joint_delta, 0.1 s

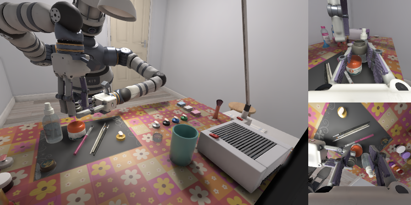R joints 145 15 68 59 118 91 0, 547 -123 879, 4 -2 -100, 64 -77 4, 52. L joints 97 29 89 105 136 -15 -65, 493 -122 829, 45 -89 0, -89 -45 0, 38. Torso joints 339. Camera 1002 -150 1076, -76 51 -39, 52 85 9

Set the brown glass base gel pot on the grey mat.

R543561496637531491674500 L501499499499501499500488
